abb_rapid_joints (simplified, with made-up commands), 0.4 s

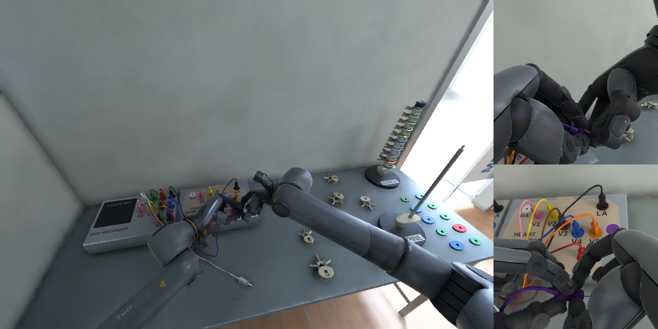R joints 41 40 -50 106 59 -60 76, 553 31 148, -35 61 -71, 92 9 -37, 2, tips 17 33 107, 25 58 108, 6 45 63, -14 43 57. L joints 1 34 -34 119 4 -26 64, 546 45 170, 33 -68 -66, -90 -1 -44, 3, tips 17 -38 122, 25 -59 124, 6 -57 123, -13 -40 62. Torso joints 619. Base. Camera 137 2 668, 79 2 -61, 3 -100 0
T_ROB_R: MoveAbsJ [41.3,39.8,-50.5,106.0,58.6,-59.8,75.8], v10, fine, tool0;
T_ROB_R: g_MoveTo 2.1;
T_ROB_R: Set_thumb [16.7,33.0,107.2];
T_ROB_R: Set_index [25.0,58.2,108.5];
T_ROB_R: Set_middle [5.6,45.0,63.4];
T_ROB_R: Set_ring [-13.6,42.9,56.7];
T_ROB_L: MoveAbsJ [1.3,34.2,-34.5,119.3,4.5,-25.6,64.3], v10, fine, tool0;
T_ROB_L: g_MoveTo 3.4;
T_ROB_L: Set_thumb [16.8,-37.8,122.1];
T_ROB_L: Set_index [24.6,-58.8,124.0];
T_ROB_L: Set_middle [5.6,-56.6,123.0];
T_ROB_L: Set_ring [-13.2,-40.3,62.2];
Set_torso [618.9];
Set_base [0.0,0.0,0.0];

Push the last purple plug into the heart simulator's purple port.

T_ROB_R: MoveAbsJ [41.5,40.4,-50.5,106.2,59.2,-59.7,75.6], v10, fine, tool0;
T_ROB_R: g_MoveTo 9.1;
T_ROB_R: Set_thumb [16.7,27.6,107.2];
T_ROB_R: Set_index [25.1,64.3,108.0];
T_ROB_R: Set_middle [5.6,45.0,65.4];
T_ROB_R: Set_ring [-13.6,41.9,57.7];
T_ROB_L: MoveAbsJ [1.3,34.3,-34.4,119.6,4.5,-25.7,64.3], v10, fine, tool0;
T_ROB_L: g_MoveTo 0.0;
T_ROB_L: Set_thumb [19.8,-56.5,114.2];
T_ROB_L: Set_index [23.6,-46.8,120.0];
T_ROB_L: Set_middle [5.6,-48.6,119.0];
T_ROB_L: Set_ring [-13.2,-40.3,58.2];
Set_base [-0.1,0.0,0.0];
